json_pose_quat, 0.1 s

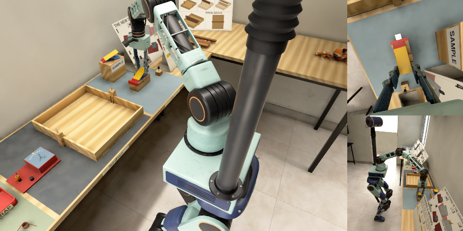R 552 -373 94, 0 0 -100, 100 1 0, 39. Base. Camera -118 492 732, 36 -65 -67, -87 -48 0
{"arm": {"position": [0.552, -0.373, 0.094], "rotation": [0.001, 0.705, 0.710, -0.002], "gripper": 0.039}, "base": [0.000, 0.000, 0.000]}

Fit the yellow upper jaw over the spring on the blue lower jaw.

{"arm": {"gripper": 0.051}}
